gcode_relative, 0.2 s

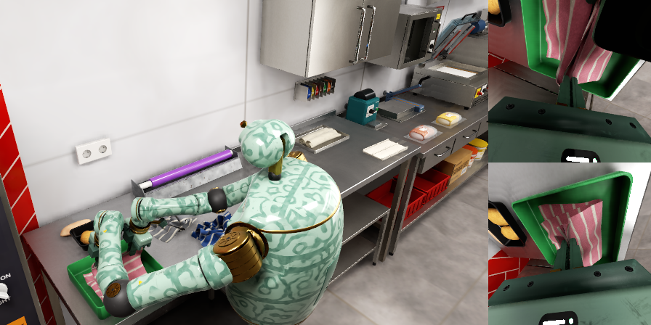R 505 79 134, 34 3 -94, -86 40 -30, 4. L 559 183 134, 34 2 -94, -86 41 -30, 2. Base. Camera -266 948 1105, 33 -81 -48, -92 -39 3

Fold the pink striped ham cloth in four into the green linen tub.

T1 G91 G1 X8.8 Y-4.1 Z-7.3 A0.6 B0.4 C0.0 S5.5
T2 G91 G1 X8.2 Y-4.4 Z-7.2 A0.6 B0.7 C0.0 S0.0
